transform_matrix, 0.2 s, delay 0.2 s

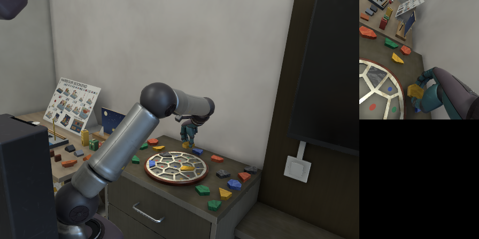R 655 -33 60, 9 -3 -100, 58 81 3, 29, tips 16 24 124, 24 69 125, 6 68 125, -10 41 57, -22 41 52. Base. Camera -351 -512 548, 84 44 -32, 48 -87 6
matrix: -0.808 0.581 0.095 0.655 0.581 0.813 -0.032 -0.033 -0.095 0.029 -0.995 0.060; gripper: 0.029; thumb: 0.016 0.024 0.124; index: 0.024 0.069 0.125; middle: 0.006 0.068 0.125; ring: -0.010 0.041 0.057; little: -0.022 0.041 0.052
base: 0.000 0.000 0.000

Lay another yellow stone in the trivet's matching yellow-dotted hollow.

matrix: -0.818 0.558 0.141 0.589 0.557 0.829 -0.053 -0.100 -0.146 0.035 -0.989 0.056; gripper: 0.015; thumb: 0.017 0.038 0.121; index: 0.023 0.061 0.123; middle: 0.006 0.061 0.123; ring: -0.010 0.042 0.056; little: -0.021 0.041 0.052
